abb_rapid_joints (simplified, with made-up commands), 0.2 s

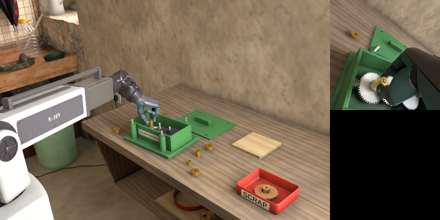R joints -13 82 133 -28 -55 51, 749 107 77, 1 0 -100, 90 -44 1, 0, tips 15 35 122, 15 64 123, 7 32 70, -8 28 64, -17 31 56. Torso joints 659. Base. Camera -258 -791 743, 70 57 -42, 60 -79 -7
MoveAbsJ [-13.5,82.3,133.0,-27.9,-55.0,50.5], v10, fine, tool0;
g_MoveTo 0.0;
Set_thumb [14.7,35.2,121.6];
Set_index [15.4,64.4,122.5];
Set_middle [7.0,32.0,70.1];
Set_ring [-7.5,28.4,64.2];
Set_little [-16.6,30.9,56.4];
Set_torso [658.7];
Set_base [0.0,0.0,0.0];

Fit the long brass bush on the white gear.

MoveAbsJ [-13.4,82.3,133.3,-27.9,-55.2,50.4], v10, fine, tool0;
Set_thumb [14.8,34.8,121.4];
Set_index [15.4,65.4,122.5];
Set_middle [6.9,32.0,69.9];
Set_ring [-8.6,28.4,64.1];
Set_little [-16.8,31.0,57.6];
